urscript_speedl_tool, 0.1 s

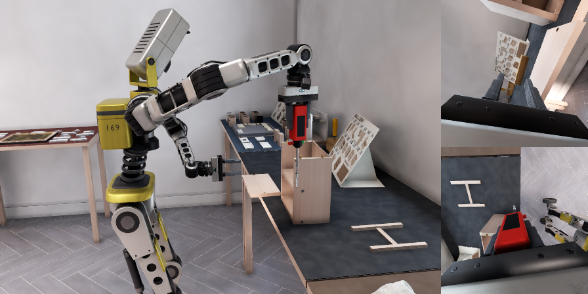R 229 244 1177, 0 100 0, -95 1 -30, 42. L 62 534 1678, 100 1 9, -1 100 -1, 44. Base. Camera 1432, -1 25 97, 100 3 0

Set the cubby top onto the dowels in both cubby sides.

speedl(in_tool([0.000, 0.000, 0.000, 0.00, 0.00, 0.00]), a=5) # right
rq_move(181) # right
speedl(in_tool([0.003, 0.012, -0.070, 0.00, 0.00, 0.00]), a=5) # left
rq_move(154) # left
set_base([0.000, 0.000, 0.00])
